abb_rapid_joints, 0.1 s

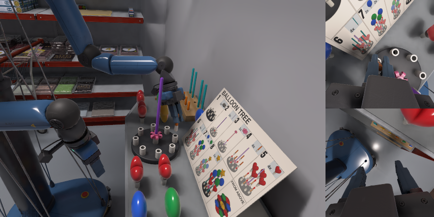R joints -3 -13 113 10 -93 -55, 379 -160 122, 12 18 -98, 86 -51 1, 63. L joints -3 16 82 19 -74 -39, 616 119 151, 37 -33 -87, -65 -76 1, 11. Torso joints 837. Base. Camera 644 -562 622, -12 84 -53, 98 17 6
T_ROB_R: MoveAbsJ [-3.2,-13.0,113.3,10.2,-92.9,-55.0], vmax, fine, tool0;
T_ROB_R: g_MoveTo 63.0;
T_ROB_L: MoveAbsJ [-2.9,15.6,81.6,18.7,-73.9,-39.0], vmax, fine, tool0;
T_ROB_L: g_MoveTo 10.6;
Set_torso [837.3];
Set_base [0.0,0.0,0.0];

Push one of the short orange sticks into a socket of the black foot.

T_ROB_R: MoveAbsJ [-3.2,-13.1,113.4,10.2,-92.9,-55.0], vmax, fine, tool0;
T_ROB_L: MoveAbsJ [-3.3,15.4,78.9,18.9,-70.7,-40.0], vmax, fine, tool0;
T_ROB_L: g_MoveTo 0.0;
Set_base [0.0,0.1,0.0];
